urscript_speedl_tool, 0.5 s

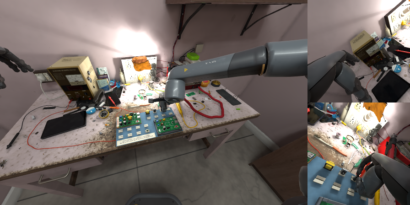R 51 424 407, -1 100 1, -8 -1 100, 0, tips 17 35 107, 25 57 109, 6 44 67, -13 40 59. L -500 181 335, 0 100 -1, 21 -1 -98, 96, tips 17 13 122, 29 -106 123, 6 -107 125, -18 -107 121. Base. Head 0 43. Camera 465, 0 68 73, 100 0 0

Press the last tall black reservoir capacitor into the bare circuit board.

speedl(in_tool([0.004, -0.019, -0.031, 0.00, 0.00, 0.00]), a=5) # right
rq_move(254) # right
set_thumb([0.000, 0.000, 0.000]) # right
set_index([0.000, 0.000, 0.000]) # right
set_middle([0.000, 0.001, -0.003]) # right
set_ring([0.000, 0.003, -0.002]) # right
speedl(in_tool([0.000, 0.000, 0.000, 0.00, 0.00, 0.00]), a=5) # left
rq_move(0) # left
set_thumb([0.000, 0.000, 0.000]) # left
set_index([0.000, 0.000, 0.000]) # left
set_middle([0.000, 0.000, 0.000]) # left
set_ring([0.000, 0.000, 0.000]) # left
set_base([0.000, 0.000, 0.000])
set_head([0.00, 0.00])
